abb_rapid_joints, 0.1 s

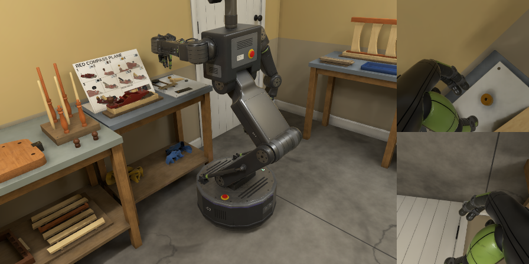R joints -11 26 -69 51 -68 -64 -12, 182 -362 434, 81 -59 4, 15 14 -98, 70, tips 15 5 124, 24 89 125, 6 90 126, -10 40 66, -22 39 60. L joints 90 2 -97 55 66 -59 52, 647 -39 865, -2 1 -100, -99 17 3, 42, tips 15 -19 125, 24 -75 126, 6 -76 126, -10 -41 66, -22 -39 59. Torso joints 340. Base. Camera -1033 1173 1443, 67 -57 -48, -68 -73 -7
T_ROB_R: MoveAbsJ [-10.8,26.2,-69.1,51.3,-68.0,-63.7,-11.7], vmax, fine, tool0;
T_ROB_R: g_MoveTo 69.8;
T_ROB_R: Set_thumb [14.8,4.6,124.3];
T_ROB_R: Set_index [23.9,89.2,125.5];
T_ROB_R: Set_middle [6.1,89.5,125.6];
T_ROB_R: Set_ring [-9.9,40.2,66.0];
T_ROB_R: Set_little [-21.6,38.8,59.9];
T_ROB_L: MoveAbsJ [89.7,2.2,-97.5,55.0,66.5,-59.4,52.0], vmax, fine, tool0;
T_ROB_L: g_MoveTo 41.8;
T_ROB_L: Set_thumb [14.9,-18.7,124.7];
T_ROB_L: Set_index [23.9,-75.5,125.6];
T_ROB_L: Set_middle [6.2,-75.6,125.6];
T_ROB_L: Set_ring [-10.2,-40.6,65.6];
T_ROB_L: Set_little [-21.6,-39.2,59.4];
Set_torso [340.2];
Set_base [0.0,0.0,0.0];

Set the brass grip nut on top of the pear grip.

T_ROB_R: MoveAbsJ [-10.9,26.2,-69.1,51.3,-68.1,-63.8,-11.7], vmax, fine, tool0;
T_ROB_R: g_MoveTo 69.6;
T_ROB_R: Set_thumb [14.9,4.2,124.6];
T_ROB_R: Set_index [23.8,89.2,125.8];
T_ROB_R: Set_middle [6.1,89.8,125.5];
T_ROB_R: Set_ring [-10.0,40.3,65.8];
T_ROB_R: Set_little [-21.4,38.8,59.9];
T_ROB_L: MoveAbsJ [85.3,-3.4,-97.5,44.1,65.2,-54.4,47.8], vmax, fine, tool0;
T_ROB_L: g_MoveTo 42.0;
T_ROB_L: Set_thumb [15.0,-18.5,124.7];
T_ROB_L: Set_index [23.8,-75.5,125.6];
T_ROB_L: Set_ring [-10.2,-40.6,65.7];
T_ROB_L: Set_little [-21.3,-39.2,59.4];
